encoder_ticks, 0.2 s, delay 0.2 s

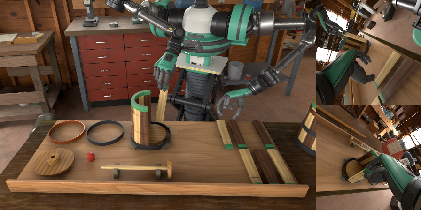R joints 125 23 -114 125 62 -79 102, 430 -10 987, 10 -13 -99, 99 5 10, 9, tips 15 38 125, 21 63 128, 3 62 128, -10 40 66, -22 39 60. L joints 33 103 -58 131 135 -22 -101, 357 254 874, 39 -8 -92, -11 98 -13, 40, tips 15 -19 124, 24 -74 125, 6 -74 125, -10 -40 66, -21 -40 60. Torso joints 256. Base. Camera 1251 368 1440, -76 -38 -52, -45 90 -1
3468,2305,748,3467,2758,1153,3210,9,15,38,125,21,63,128,3,62,128,-10,40,66,-22,39,60,2421,3217,1389,3536,3582,1796,896,40,15,-19,124,24,-74,125,6,-74,125,-10,-40,66,-21,-40,60,256,0,0,2048

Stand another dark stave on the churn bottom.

3471,2307,744,3480,2745,1157,3194,0,16,53,120,21,57,126,4,53,125,-10,40,66,-21,39,60,2288,3196,1501,3458,3431,1706,1269,39,15,-19,124,24,-74,125,6,-74,125,-10,-40,66,-21,-39,59,256,0,0,2048
